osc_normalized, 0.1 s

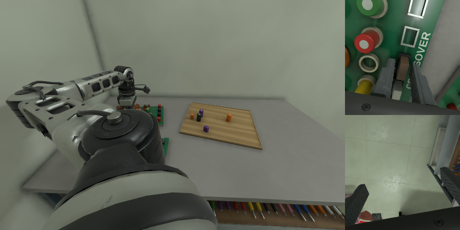R 353 -196 374, 0 0 -100, 0 100 0, 110. L 49 660 41, 0 0 -100, -26 -97 0, 24. Base. Head 72 33. Camera 68 85 409, 26 79 -55, 95 -31 0

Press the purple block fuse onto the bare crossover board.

[0.000, 0.000, 0.000, 0.000, 0.000, 0.000, -1.00, 0.003, -0.001, 0.058, 0.000, 0.000, 0.000, 0.57, 0.000, 0.000, 0.000, 0.000, 0.000]
